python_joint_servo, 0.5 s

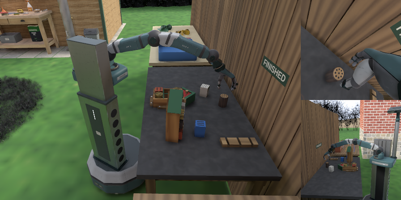R joints 72 65 45 33 -9, 310 -740 961, -9 -3 -100, 42 -91 -1, 63, tips 15 8 124, 21 86 125, 4 86 125. Torso joints 668. Base. Camera -856 -925 1599, 70 46 -55, 53 -85 -3
arm.servo_j([1.257, 1.140, 0.784, 0.577, -0.152])
arm.gripper.move(0.063)
arm.move_thumb(0.015, 0.008, 0.124)
arm.move_index(0.021, 0.086, 0.125)
arm.move_middle(0.004, 0.086, 0.125)
torso.move(0.668)
base.move(0.000, 0.000, 0.000)

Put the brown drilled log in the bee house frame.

arm.servo_j([1.262, 1.170, 0.750, 0.573, -0.149])
arm.gripper.move(0.064)
arm.move_thumb(0.015, 0.007, 0.124)
